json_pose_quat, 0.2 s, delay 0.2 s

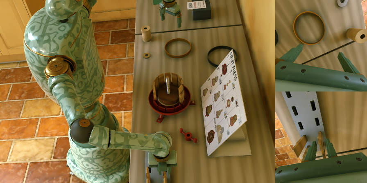R 474 -514 109, 0 0 -100, 100 5 0, 28. L 495 421 152, 0 0 -100, -79 62 0, 110. Base. Camera 603 -1290 1489, -15 66 -74, 99 7 -13
{"right": {"position": [0.474, -0.514, 0.109], "rotation": [0.001, -0.690, -0.723, -0.001], "gripper": 0.028}, "left": {"position": [0.495, 0.421, 0.152], "rotation": [0.001, -0.436, 0.900, -0.001], "gripper": 0.110}, "base": [0.000, 0.000, 0.000]}

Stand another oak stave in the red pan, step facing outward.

{"right": {"position": [0.475, -0.514, 0.108], "gripper": 0.000}}
